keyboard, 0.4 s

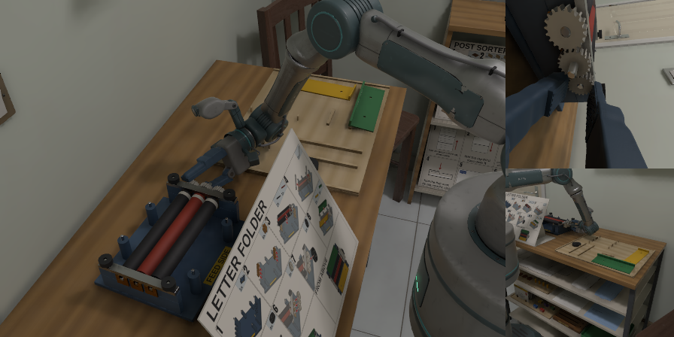R -159 744 836, -71 10 -70, -33 -92 20, 28. Base. Camera 816, -2 65 76, 100 3 0

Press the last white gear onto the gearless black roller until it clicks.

> d5 w8 x13 B 0 0 0.1
